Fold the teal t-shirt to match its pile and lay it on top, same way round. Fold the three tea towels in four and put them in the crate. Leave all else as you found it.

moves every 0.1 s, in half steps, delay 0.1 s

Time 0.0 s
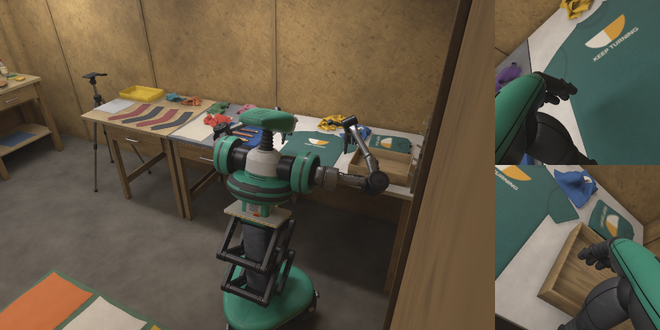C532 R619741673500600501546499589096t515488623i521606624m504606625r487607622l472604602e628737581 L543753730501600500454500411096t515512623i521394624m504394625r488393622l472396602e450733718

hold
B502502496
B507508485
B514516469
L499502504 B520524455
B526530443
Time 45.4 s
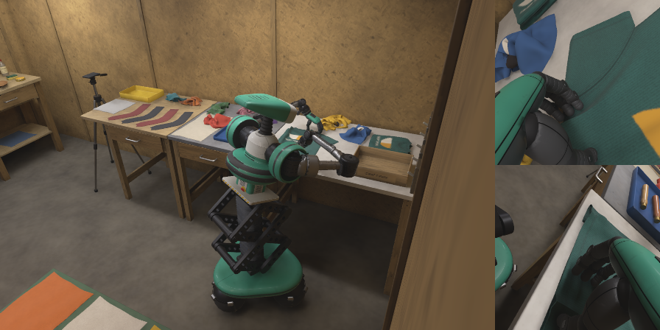C532 R548786712500600500411500546049t514511624i521576625m504575625r488576622l473576609e608743629 L595785805501600500411502546048t514487624i521423625m504424625r488425622l472424609e507743772

R493506504i500495500m500496500r500494500l500495500 L494510503t501495500i500505500m500505500r500506500l500505500
R493506504t501506500i500495500m500496500r500494500l500495500 L494510503t501495500i500505500m500505500r500506500l500505500
R493506504t501506500i500495500m500496500r500494500l500495500 L494510503i500505500m500505500r500506500l500505500
R493506504t500506500i500495500m500496500r500494500l500495500 L494510506t501495500i500505500m500505500r500506500l500505500
R493506504t500506500i500495500m500496500r500494500l500495500 L494510506t501495500i500505500m500505500r500506500l501505500
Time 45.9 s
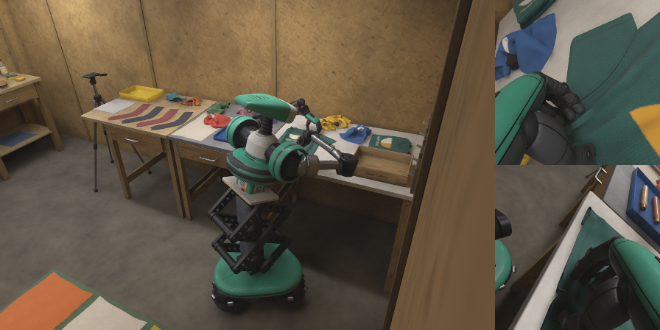C532 R546786713500600500411500546038t515515624i521568625m504569625r488567622l472568609e608743631 L594785805502600499411502546036t514481624i521430625m504431625r488434622l472431609e506743773

R494506506t500506500i500495500m500496500r500494500l500495500 L493510504i500505500m500505500r500506500l501505500
R494508506t501506500i501495500m500496500r500494500l500495500 L494508503t501496500i500505500m500505500r500506500l500505500
R493508504t501506500i501495500m500496500r500494500l500495500 L494508503t501496500i500505500m500505500r500506500l500505500
R493506504t501506500i500495500m500496500r500494500l500495500 L494510506t501496500i500505500m500505500r500506499l500505500
R493506504499500501500t501507500i500495500m500496500r500494500l500495500 L494510506t501495500i500505500m500505500r500506499l500505500
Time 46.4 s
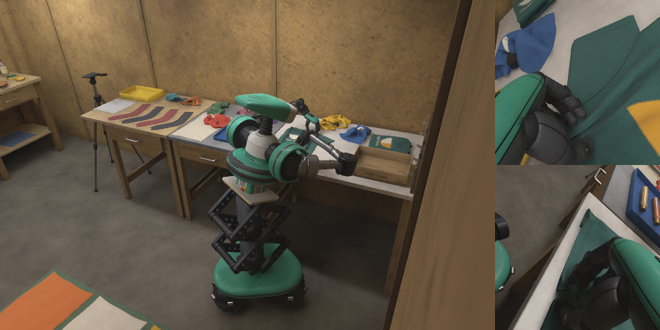C532 R544786714500600501411500546026t514520624i521560625m504562625r488557622l472560609e607743633 L593785806502600499411502546023t515476624i521437625m504439625r488443622l472439609e505743773

R493508504t501507500i500495500m500496500r500494499l500495500 L493510504i500505500m500505500r500506500l500505500
R493508504t500507500i500495500m500496501r500494499l500495500 L493510504t500495500i500505500m500505500r500505500l500505500
R493506504t500507500i500495500m500496501r500494500l500495500 L493510504t500495500i500505500m500505500r500505500l500505500
R494508503t500507500i500495500m500496500l501495500 Lt500495500i500505500m500505500r500505500l500505500
Rt501507500i500495500m500495500r500497500l501495500 L497510503t500495500i500505500m500505500l500505500
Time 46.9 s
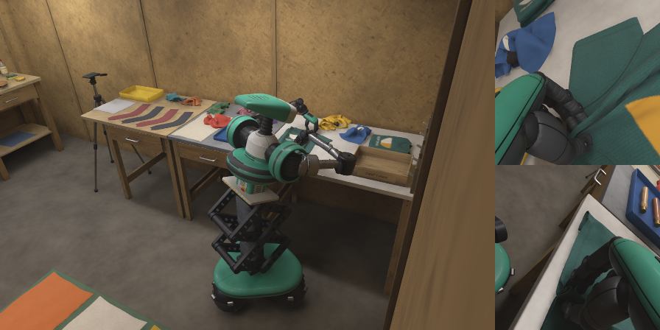C532 R543786715500600500411500546011t514528625i521553625m504556625r487549622l472553609e607743634 L592785806502600499411502546010t515470624i521445626m504445625r487450622l472447609e503743773

R499506501t501507500i500495500m500495500 Lt500495500i500506500m500505500l501504500
Rt501508500i500495499m500495500 Lt500494500i500506499m500505500
Rt501509500m500495500l500499500 Lt500493500i500506499m500505500
R500508500t501505499i500499500m500497500 Lt501492499m500502499
Rt502518495i499492497m500496498 Lt502480494i499511496m500506497
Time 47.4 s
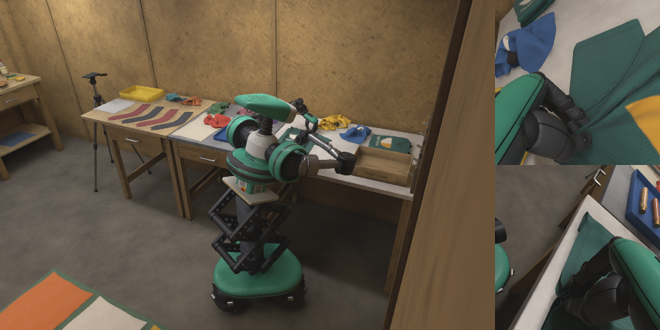C532 R543786715500600500411500546003t514531626i522549625m504550626r487548622l473549609e607743634 L592785806502600499411502546003t515468625i521450626m504450626r487452622l473451609e504743773

Rt504530489i498485494m500493496 Lt504468487i498517492m501510495
Rt505538484i497481491m501491495 Lt504465484i497519491m501511494
hold
hold
Lm499510495
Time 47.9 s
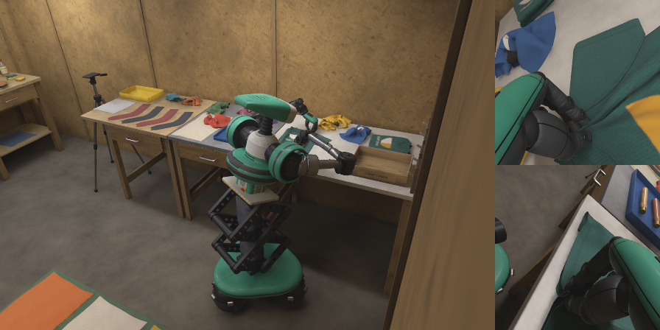C532 R543786715500600500411500546001t514533625i522548625m505550626r487548622l473549609e607743634 L592785807502600499411502546001t516466625i522450626m506450626r487452622l473451609e503743774

hold
Lt503466485
Lm498511495
hold
Lm500511494
Lt504465485m503511495
Lt504465484
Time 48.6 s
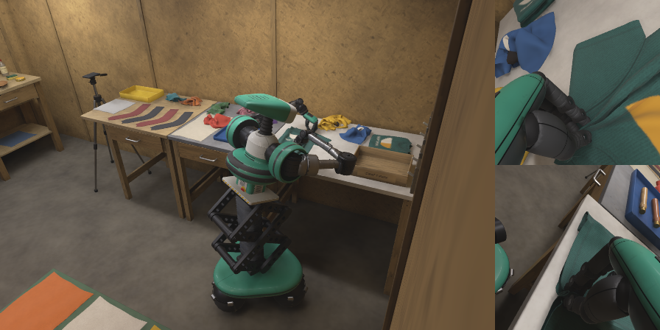C532 R543786715500600500411500546001t514533625i522548625m505550626r487548622l473549609e607743634 L592785807502600499411502546001t516466625i522450626m505451626r487453622l473451609e503743774

hold
Lm502511494
Lt504464484
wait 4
R496496501 L496500504
R490484504 L490486507
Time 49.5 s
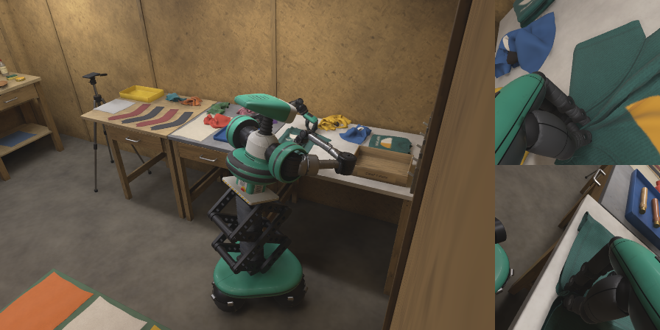C532 R543786715500600500411500546001t514533625i522548625m505550626r487548622l473549609e607743634 L592785806502600499411502546001t515466625i522450626m502452626r487453622l473451609e503743774

R483466509 L483468511
R479452510 L476452513500498500500
R475448511 L473446513
R472450511 L472450514
R472452514 L470454516
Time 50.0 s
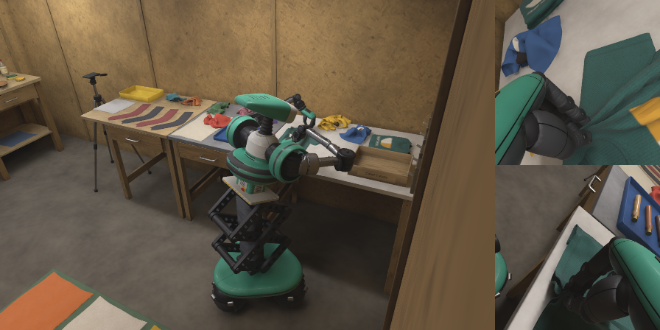C532 R538776718500600500411500546001t514534625i522548625m506550626r487548622l473549609e606738640 L586776810501600500411501546001t515466625i522450626m502451626r487453622l473451609e499740776

R470454516e490470533 L469454517501500501500
R466454517 L466454517
R465454516 L465454516
R463456517 L462456518501500499500
R463456520 L463458520
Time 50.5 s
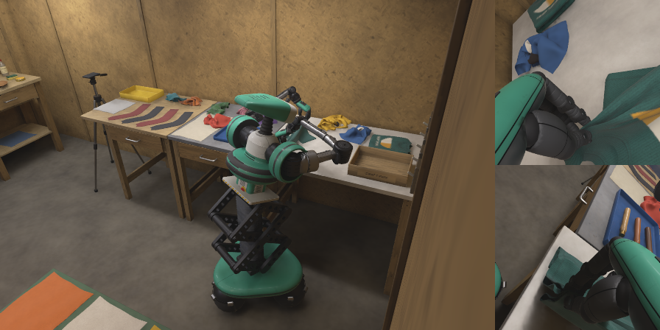C532 R530764722500600500411500546001t514534625i522548625m506550626r487548622l473549609e603731649 L578764814501600500411501546001t515466625i522450626m502451626r487453622l473451609e494736778

R460458520 L459460521501500499500
R459460521 L459460521503500500500
R456462521 L456460521504500499500
R455462523 L455462523
R452464526e468470541 L453464524503500497500
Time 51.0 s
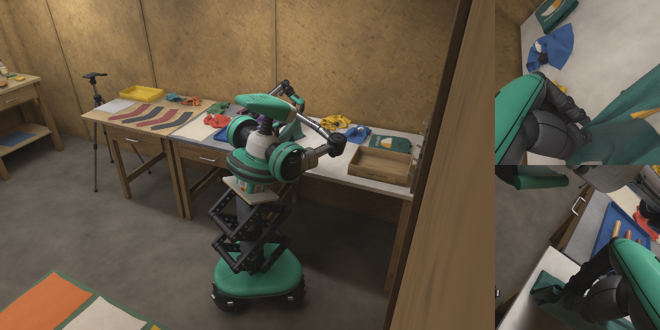C532 R519754727500600500411500546001t514534625i522548625m506550626r487548622l473549609e596725659 L567754819503600503411501546001t515466625i522450626m502451626r487453622l473451609e488732779

R449464526e468454535 L451466524504500499500e472480506
R448468527e463440531 L449468526504500499500
R449468526e463432523 L449468526504500499500
R456476521e463440520 L456478521
R466482517e473454510 L468484516503500500500
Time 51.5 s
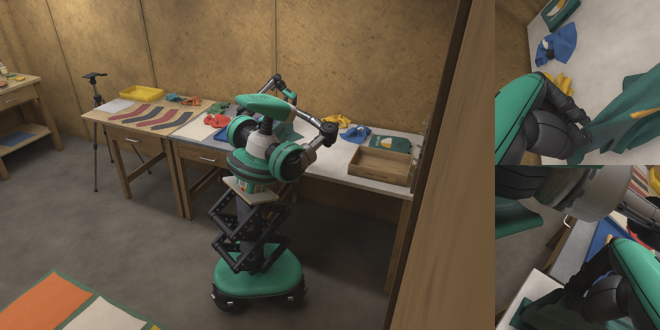C532 R507746734500600500411500546001t514534625i522548625m506550626r487548622l473549609e587711667 L555746826504600506411501546001t515466625i522450626m502451626r487453622l473451609e481728780

R482492510e483472506 L483492509
Re494486500
hold
L501498499
hold
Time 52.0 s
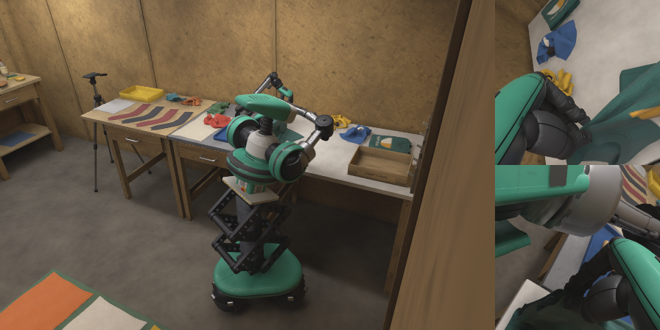C532 R503744736500600500411500546001t514534625i522548625m506550626r487548622l473549609e584707667 L552744827504600507411501546001t515466625i522450626m502451626r487453622l473451609e480728780

hold
hold
hold
hold
hold
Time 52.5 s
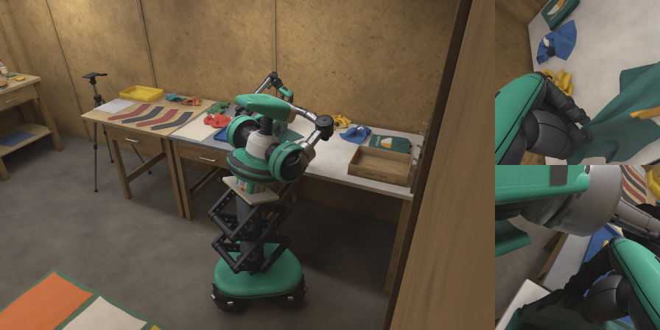C532 R503744736500600500411500546001t514534625i522548625m506550626r487548622l473549609e584707667 L552744827504600507411501545001t515466625i522450626m502451626r487453622l473451609e480728780

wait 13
R503508497 L503506497499500499500
R506518494500498500500e508500491 L506516494496502499500
R513528490e514504489 L511526491494502500500
R520530489e518506484 L517528489
R527530484 L525530486
R532522484 L531522483500500500500
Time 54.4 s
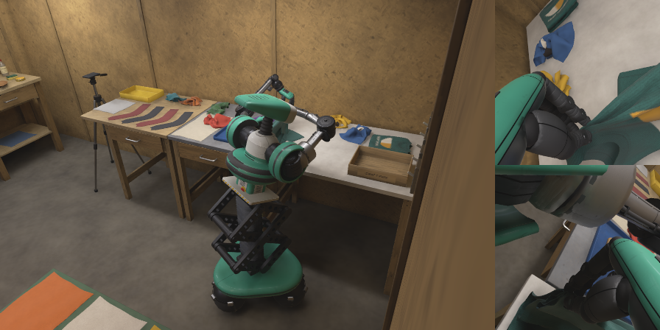C532 R507750734500600500411500546001t514534625i522548625m506551626r487548622l473549609e588708664 L555750826504600504411502546001t515466625i522450626m502451626r487453622l473451609e481730780

R535524479 L535522479
R538520479 L538520479
R537520480 L537520480
R535522482 L535522482
R531526483 L531524483
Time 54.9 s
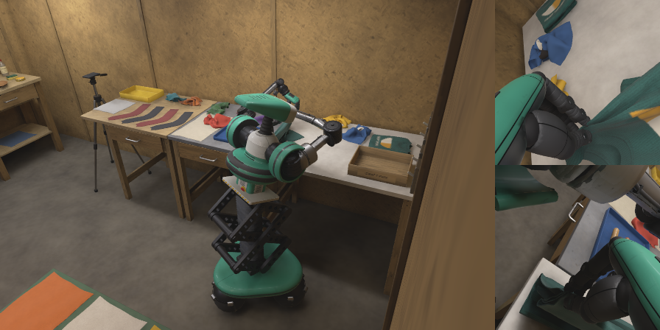C532 R516756729499600500411499546001t514534625i522548625m506551626r487548622l473549609e595713657 L564755821504600504411502546001t515466625i522450626m502451626r487453622l473451609e484733780

R530528484 L530528484
R527532484e518510476 L528532483
R527534484 L527534484
R527534484 L525534486
R528534486 L525534486
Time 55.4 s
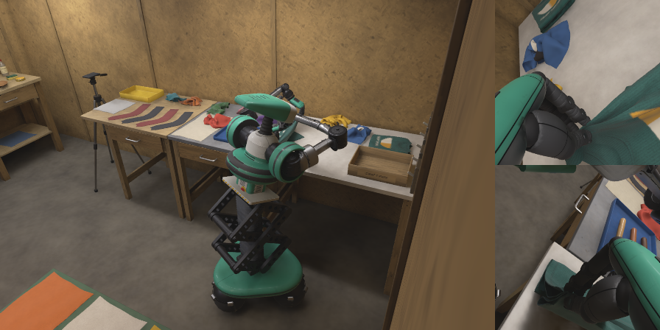C532 R523764725499600500411499545001t514534625i522548625m506551626r487548622l473549609e600717651 L571763817504600504411502546001t515466625i522450626m502451626r487453622l473451609e487737779

R528532486 L527532484
R530532484 L530530484
R528528483 L531528483
R531528483 L532526482
R532526482 L531526483
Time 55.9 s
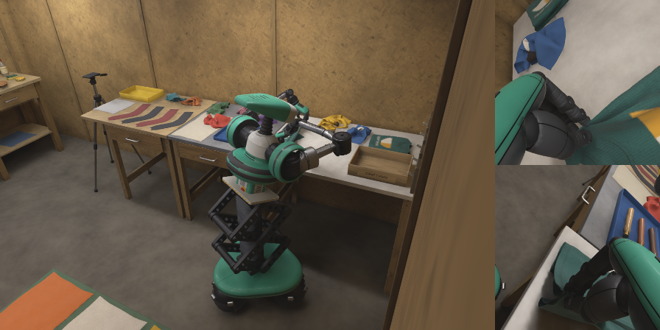C532 R531772721499600500411499545001t514534625i522548625m506551626r487548622l473549609e604722645 L579771813504600504411502546001t515466625i522450626m502451626r487453622l473451609e491740778

R532526482e513508470 L532526482
R532524482 L532524482
R534524483 L534522480
R535524482500500497500 L534522483
R534522480 L534522483
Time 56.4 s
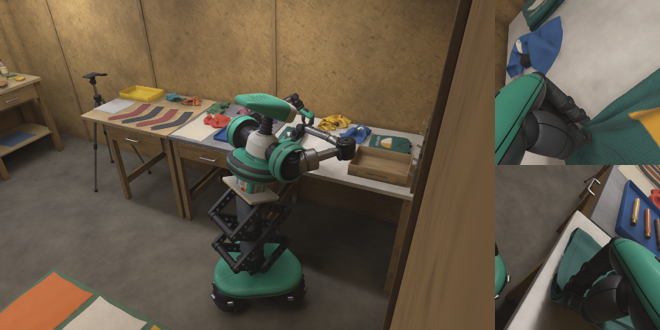C532 R539778717499600500411499545001t514534625i522548625m506551626r487548622l473549609e607726637 L587778808504600504411502546001t515466625i522450626m502451626r487453622l473451609e497743776

R528516483 L528516486
R520512489 L520510489
R511506494 L510504493
hold
L500500500
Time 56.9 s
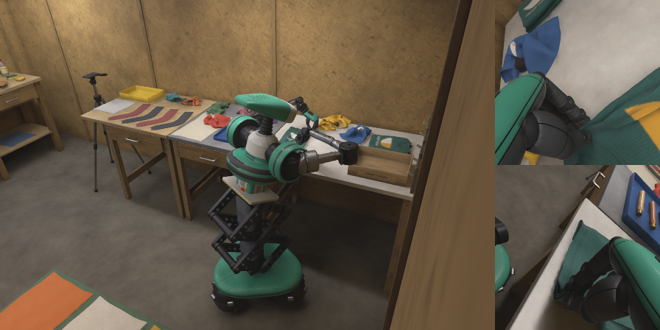C532 R545782714500600500411500545001t514534625i522548625m506551626r487548622l473549609e609728633 L593781806504600504411502546001t515466625i522450626m502451626r487453622l473451609e501743774

hold
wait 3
R503500497t505535484i497483492 L503498497t504465485m503510495l499500500
R507500496501502501500t503521491i499496498m499501498r499510502l497509502 L507498496t502479492i498506497m502499498r499491502l497491502
R510498496t501493500i500520503m498521502r499524503l498520503 L511498494t500506499i500482502m501478501r498472503l496474503
R511498494t501473499i500538501m499531500r498538500l499535501 L511500494t499528500i500467501m500461501r498465501l500467501
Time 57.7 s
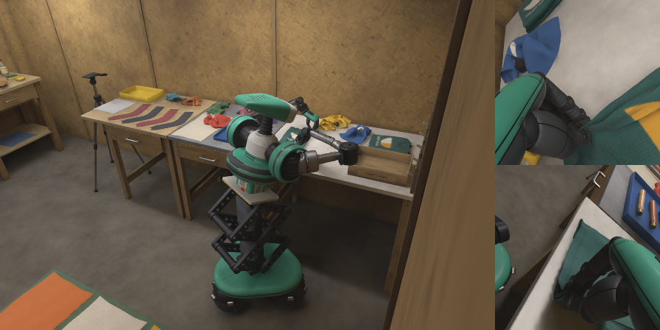C532 R546782713500600500411500546002t514535625i522551626m505553626r487552623l471553610e609728631 L594781805504600504411502546002t515465625i522448626m503448626r487448623l471446610e502743774

R510498493t501466500m499534499r500528499 L510500496t500534500i499465499m501469499r500469498l502474499
R508500494t500474499i499520498m500521498r502515498l501518498 L507500496t500527500i499477498m501484498r502483497l502484497
R508500494t500490499i499509498r502508498l502510497 L508498494t500510499i499490498m501493498r502491498l502490497
R510500496r501505499 L510498493t500501499
R511498494 L511498494t500499500l502497499
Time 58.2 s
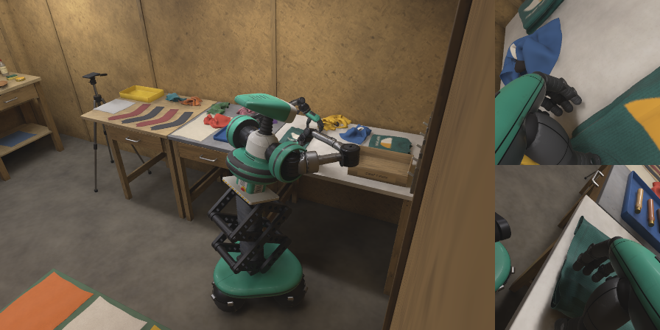C532 R548782712500600501411499546068t515504624i521587626m504589625r488587622l472587610e610728629 L596781804504600504411502546068t515496625i521412626m504414626r487412622l472412609e504743773

R511498494 L510500496l501500500
R508500494 L508500494
R507496496 L507496496l499500500
R506484497500502500500e501486496 L507482496500498500500l500499500
R504466499 L504468496500496500500e497482506
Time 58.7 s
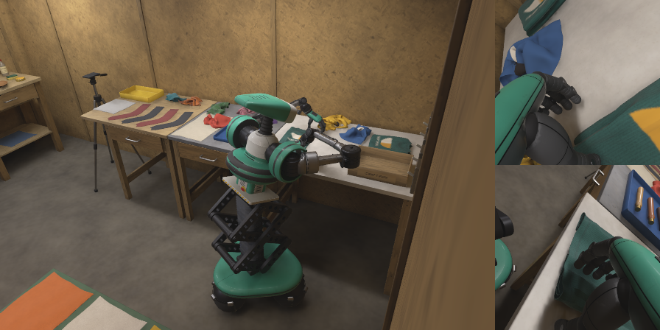C532 R551781711500600500411499546069t515504624i521589625m504589625r488589622l473588609e610728627 L599781803504600504411502546069t515495625i521411625m504411626r487411622l473410609e506743773

R503450500500504500500 L501452496501492499500
R503440500500504500500 L499444496501490499500
R501456501499506499500 L496458493501488499500
R503474506500508500500 L496476493500486500500
R503490508499508501500 L491490494500484500500
